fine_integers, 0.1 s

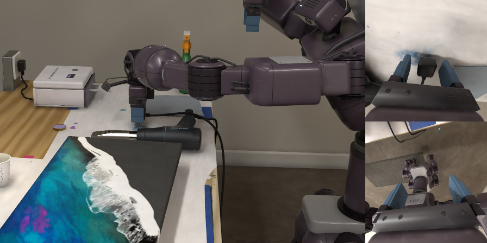R 436 -144 1165, 0 0 -100, 0 -100 0, 94. L 781 -19 895, 1 0 -100, 0 -100 0, 64. Camera 617 1765 1559, 1 -93 -36, -100 -2 3
43615,-14361,116487,31416,-8,-11,9400,78060,-1931,89502,-31413,42,-104,6400

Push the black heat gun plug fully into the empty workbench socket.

43615,-14367,116476,31416,-7,-12,9400,78064,-1915,89377,-31413,38,-91,6400
